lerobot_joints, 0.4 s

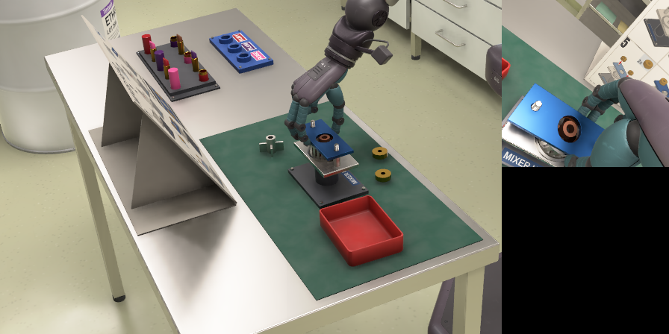R joints 18 23 15 112 -17 8 10, 556 -17 103, 0 0 -100, 100 0 0, 47, tips 15 14 124, 24 76 125, 7 76 125, -10 40 64, -21 39 58. Torso joints 671. Base. Camera 1104 1179 903, -27 -79 -55, -92 38 -10
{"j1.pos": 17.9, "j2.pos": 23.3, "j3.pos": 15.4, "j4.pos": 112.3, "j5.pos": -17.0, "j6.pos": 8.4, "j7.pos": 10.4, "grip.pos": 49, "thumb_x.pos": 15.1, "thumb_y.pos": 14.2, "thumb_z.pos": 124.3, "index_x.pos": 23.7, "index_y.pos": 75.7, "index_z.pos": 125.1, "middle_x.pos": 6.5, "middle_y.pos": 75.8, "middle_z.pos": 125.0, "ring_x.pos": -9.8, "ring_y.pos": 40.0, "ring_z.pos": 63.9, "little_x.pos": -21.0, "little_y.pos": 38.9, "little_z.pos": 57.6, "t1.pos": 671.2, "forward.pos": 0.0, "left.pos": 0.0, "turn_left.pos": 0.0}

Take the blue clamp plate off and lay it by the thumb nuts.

{"j1.pos": 21.3, "j2.pos": 20.4, "j3.pos": 19.3, "j4.pos": 111.2, "j5.pos": -15.2, "j6.pos": 12.7, "j7.pos": 8.5, "grip.pos": 33, "thumb_x.pos": 17.1, "thumb_y.pos": 44.2, "thumb_z.pos": 117.3, "index_x.pos": 22.7, "index_y.pos": 59.7, "index_z.pos": 122.1, "middle_x.pos": 5.9, "middle_y.pos": 59.8, "middle_z.pos": 121.0, "ring_x.pos": -9.7, "ring_y.pos": 39.9, "ring_z.pos": 59.4, "little_x.pos": -20.0, "little_y.pos": 39.9, "little_z.pos": 54.6, "t1.pos": 671.2, "forward.pos": 0.1, "left.pos": 0.0, "turn_left.pos": 0.0}
